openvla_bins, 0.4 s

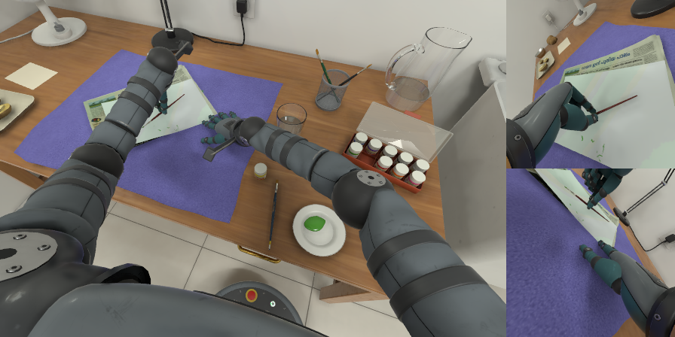R -77 -63 690, -4 44 90, -57 -75 34, 49, tips 69 88 87, 34 146 93, 6 157 97, -23 148 93, -49 124 82. L -277 -179 690, 2 51 86, 89 39 -25, 0, tips 15 -39 125, 16 -54 126, 6 -45 64, -10 -42 58, -22 -41 52. Camera 1280, 0 -52 -85

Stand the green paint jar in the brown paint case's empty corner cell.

128 128 128 128 128 128 125 128 128 128 128 128 128 128 128 128 128 128 128 128 128 128 145 112 142 130 124 118 2 128 128 128 128 128 128 128 128 128 128 128 128 128 128 128
